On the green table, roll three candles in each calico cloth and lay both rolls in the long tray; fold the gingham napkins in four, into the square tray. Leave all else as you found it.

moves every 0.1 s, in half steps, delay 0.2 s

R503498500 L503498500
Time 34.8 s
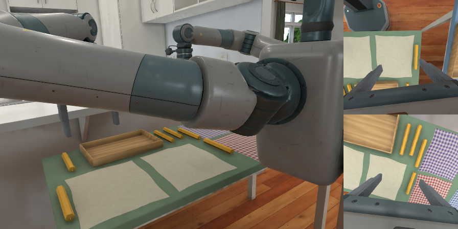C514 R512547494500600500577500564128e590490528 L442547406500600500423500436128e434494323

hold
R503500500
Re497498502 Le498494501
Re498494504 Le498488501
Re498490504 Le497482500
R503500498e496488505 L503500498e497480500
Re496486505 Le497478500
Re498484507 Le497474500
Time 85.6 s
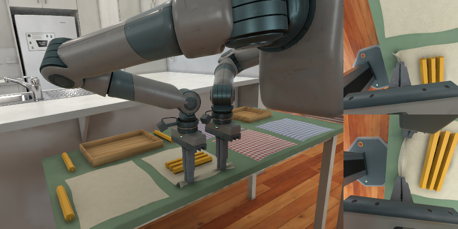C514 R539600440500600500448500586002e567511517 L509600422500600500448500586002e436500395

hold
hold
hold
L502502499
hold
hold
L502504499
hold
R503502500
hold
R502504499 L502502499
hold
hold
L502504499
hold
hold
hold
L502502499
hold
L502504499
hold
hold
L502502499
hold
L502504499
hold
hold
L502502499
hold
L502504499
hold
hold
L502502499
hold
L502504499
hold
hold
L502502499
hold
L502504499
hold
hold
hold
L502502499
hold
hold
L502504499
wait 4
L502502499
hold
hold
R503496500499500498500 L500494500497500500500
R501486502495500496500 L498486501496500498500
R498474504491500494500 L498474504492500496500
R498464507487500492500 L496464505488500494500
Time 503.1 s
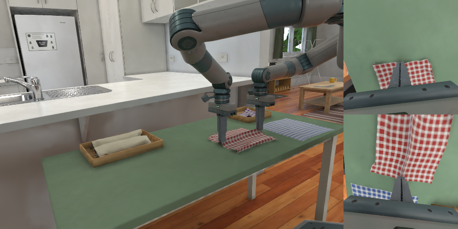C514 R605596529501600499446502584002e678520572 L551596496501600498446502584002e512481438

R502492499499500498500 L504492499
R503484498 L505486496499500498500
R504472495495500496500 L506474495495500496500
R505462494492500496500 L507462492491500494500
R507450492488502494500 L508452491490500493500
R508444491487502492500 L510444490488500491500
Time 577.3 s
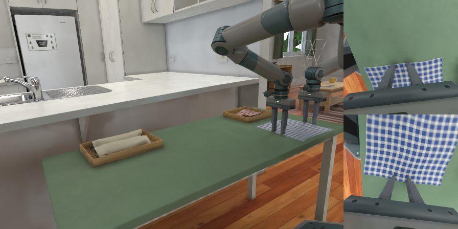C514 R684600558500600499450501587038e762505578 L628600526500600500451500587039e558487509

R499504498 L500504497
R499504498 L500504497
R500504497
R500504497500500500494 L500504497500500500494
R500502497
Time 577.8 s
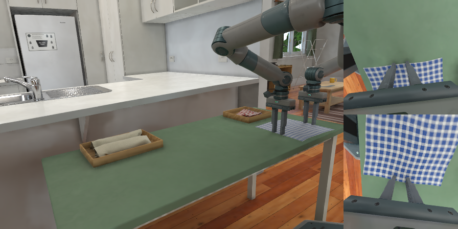C514 R684600558500600499450500587034e762505578 L627600526500600500451500587034e558488509

R500502497500500500495 L499502498500500500495
hold
R500502497500500500494 L498502497500500500494
hold
R500502497499500498494 L499502496500500500495
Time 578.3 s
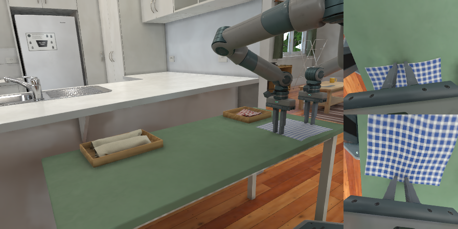C514 R684600558499600500450500587019e762505578 L628600526500600500451500587019e558488509

R500500497
R500500497500500500495 L500502497500500500494
R502502499
R502502499500502500495 L500502497500500500495
R502502499502502499495
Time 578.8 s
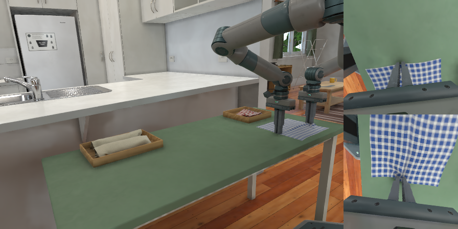C514 R684600558499600499450500587009e762505578 L628600526500600500451500587007e558488509

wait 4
L498504497
hold
L498502497
hold
hold
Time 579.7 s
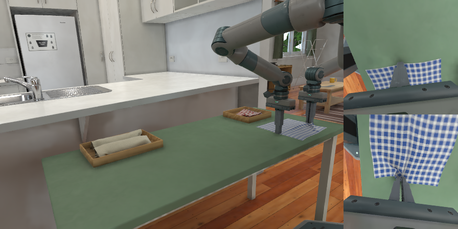C514 R684600557499600500451500587006e762505578 L628600526500600500451500587000e557488509

hold
hold
hold
hold
hold
hold
hold
R502504499
L499504496
R502502499
hold
L498502497
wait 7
L500504497
hold
hold
L498502497
R502504499
hold
hold
R502502499
hold
hold
hold
hold
hold
hold
L499504496
hold
hold
L498502497
R502504499
hold
R502502499
hold
hold
hold
L500498497
hold
L500496497
L500494497498500501521
hold
L502494499500500500540
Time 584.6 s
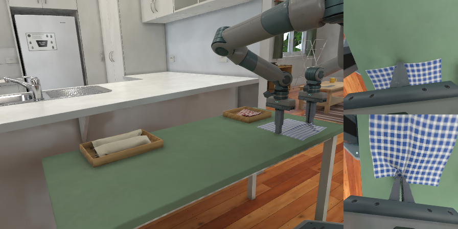C514 R684600558500600500451500587006e762505578 L628600526500600500451500587000e558488509

L503496500500500500521
L506498501
L506502501
L503506500
L502506499
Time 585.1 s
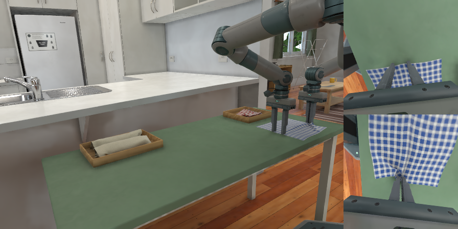C514 R684600558500600500451500587006e762505578 L628600526500600500451500587042e558487510

hold
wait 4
L500504500
hold
L500504497500500500494
hold
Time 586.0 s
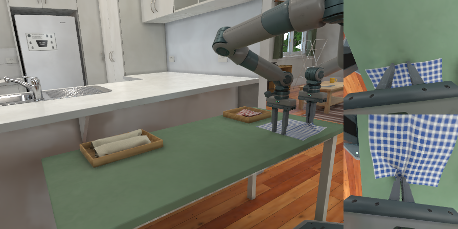C514 R684600558500600500451500587006e762505578 L629600526500600500451500587042e559488510

L500504497500500500490
hold
L499504498500500500510
hold
hold
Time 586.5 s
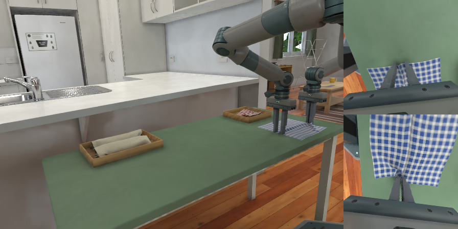C514 R684600558500600500451500587006e762505578 L629600526500600500451500587036e559488510

hold
L498504497500500500494
hold
hold
hold
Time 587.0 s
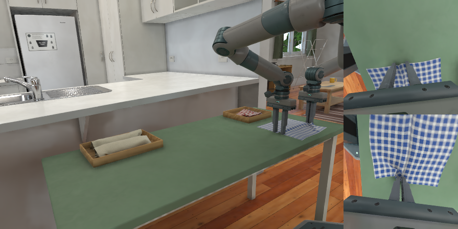C514 R684600558500600500451500587006e762505578 L629600526500600500451500587033e559488510

L499504496500500500496
hold
L499506496500500500494
hold
L499504498498500501495
hold
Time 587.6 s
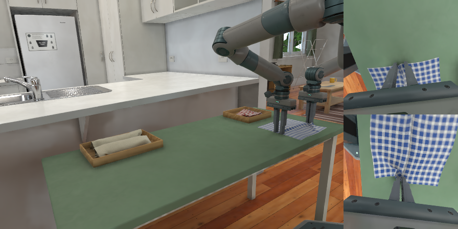C514 R684600558500600500451500587006e762505578 L629600526500600500451500587023e559488510

L499504498498500501495
hold
L498504497500500500494
hold
hold
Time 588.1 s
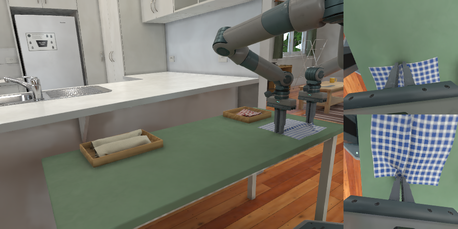C514 R684600558500600500451500587006e762505578 L629600526500600500451500587007e559488510

hold
hold
hold
L498506497
hold
L498504497
hold
hold
hold
hold
hold
hold
hold
hold
hold
hold
L498506497
hold
L498504497
hold
hold
hold
hold
hold
hold
hold
hold
hold
L498506497
hold
L498504497
hold
hold
hold
hold
hold
hold
hold
hold
hold
hold
L498506497
hold
L498504497
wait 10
R500502500 L498504497500498500495
hold
R501500502499498498500
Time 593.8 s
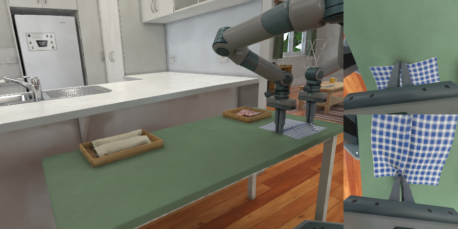C514 R684600558500600500451500587006e762505578 L629600526500600500451500587007e559488510

hold
L497502500
R500498500502500499500 L497500500
R500496500
R500494500 L499496498
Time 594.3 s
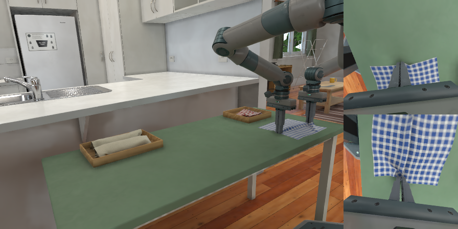C514 R685600558500600499450501587006e762505578 L629600526500600500450500587002e558489510

R502494499 L498494497
R500492497 L499492498
R500490497 L500490497
R500486497 L500486497
R500482497499500498500 L500482497
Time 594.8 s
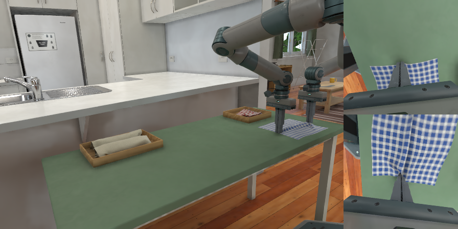C514 R685599558500600500450500587002e762505578 L628600526500600500450500587002e558488510

R500478497496500498500 L500478497497500500500
R499474496496500498500 L500474497496500498500
R499470496495500496500 L500470497495500496500
R500468497495500496500 L499468496495500496500
R500468497495500496500 L501470494495500496500
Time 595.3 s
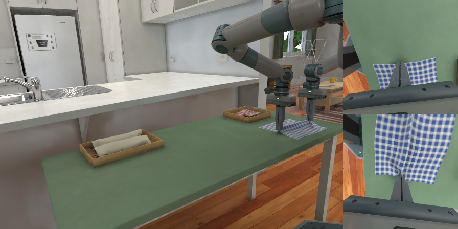C514 R685595558501600498450503587002e762503579 L629595526501600498450502587002e557485510

R500472497495500496500 L501472494495500496500
R500476497 L500478497495500496500
R500482497496500498500 L500484497
hold
hold
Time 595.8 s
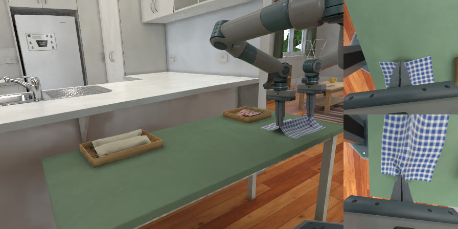C514 R685590558503600494450507587002e762500580 L629590526503600494450506587002e556481509

hold
hold
R500494497 L500494497
R499488496499500498500 L499488496497500500500
R499480496496500498500 L499478496495500496500
R501472494495500496500 L501470494492500496500
